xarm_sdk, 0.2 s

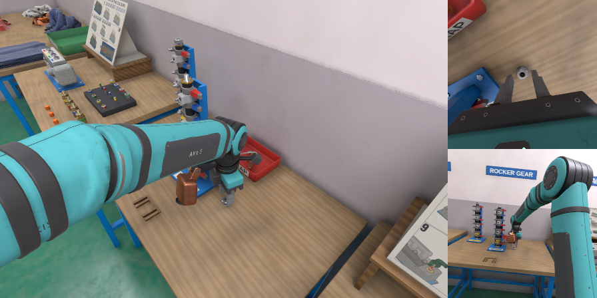R 684 310 37, 0 0 -100, -15 -99 0, 38. Base. Camera 406 -83 633, 43 63 -65, 82 -57 0
arm.set_servo_cartesian([683.8, 309.5, 36.9, 179.8, 0.0, -8.4])
arm.set_gripper_position(292)
base.move(0.0, 0.0, 0.0)

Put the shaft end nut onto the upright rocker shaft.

arm.set_servo_cartesian([682.9, 309.6, 21.6, 179.8, -0.2, -8.5])
